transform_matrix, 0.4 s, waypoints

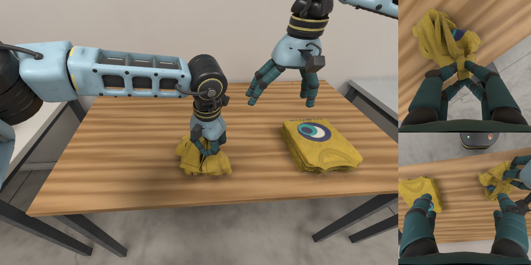R 495 -168 307, 0 0 -100, 0 100 0, 112, tips 19 -66 131, 19 66 131, -19 66 131, -19 -66 131. L 454 -7 162, 10 -6 -99, -55 -84 0, 0, tips 19 6 132, 19 -9 132, -19 -4 131, -19 5 131. Base. Head 3 45. Camera 135 3 540, 70 4 -71, 5 -100 0
right matrix: -1.000 0.000 -0.003 0.495 0.000 1.000 0.000 -0.168 0.003 0.000 -1.000 0.307; gripper: 0.112; thumb: 0.019 -0.066 0.131; index: 0.019 0.066 0.131; middle: -0.019 0.066 0.131; ring: -0.019 -0.066 0.131
left matrix: 0.830 -0.548 0.100 0.454 -0.545 -0.836 -0.062 -0.007 0.118 -0.004 -0.993 0.162; gripper: 0.000; thumb: 0.019 0.006 0.132; index: 0.019 -0.009 0.132; middle: -0.019 -0.004 0.131; ring: -0.019 0.005 0.131
base: 0.000 0.000 0.000
head: 0.051 0.787

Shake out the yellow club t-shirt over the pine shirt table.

right matrix: -1.000 0.000 -0.001 0.495 0.000 1.000 -0.001 -0.167 0.001 -0.001 -1.000 0.307
left matrix: 0.806 -0.548 0.223 0.471 -0.529 -0.837 -0.140 0.005 0.263 -0.006 -0.965 0.239; thumb: 0.019 -0.024 0.113; index: 0.019 0.031 0.102; middle: -0.019 0.033 0.100; ring: -0.019 -0.032 0.101
